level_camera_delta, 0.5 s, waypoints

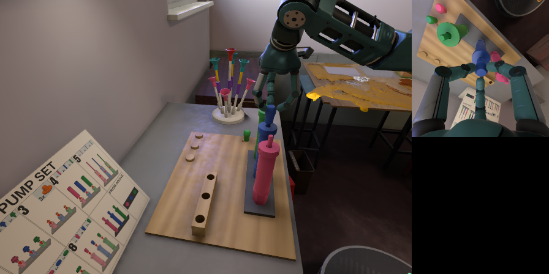R 169 262 533, -1 100 0, -5 0 -100, 28, tips 0 -19 151, 19 11 151, -22 12 151. Base. Camera 549, -1 56 83, 100 2 0

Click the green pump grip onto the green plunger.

R532471527504518514523t500486502i510506501m491505501 B500500500
